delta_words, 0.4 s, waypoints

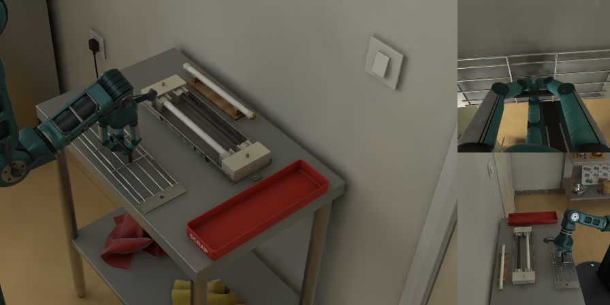R -211 1196 1301, 0 100 0, 10 0 -100, 0, tips 0 -12 153, 11 6 153, 0 0 145. Base. Camera 1228, 2 68 73, 100 -4 0

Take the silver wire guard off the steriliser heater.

R down 7 near 1 tipaway 0 open 1t500506498i495497497m508495493 B500500500
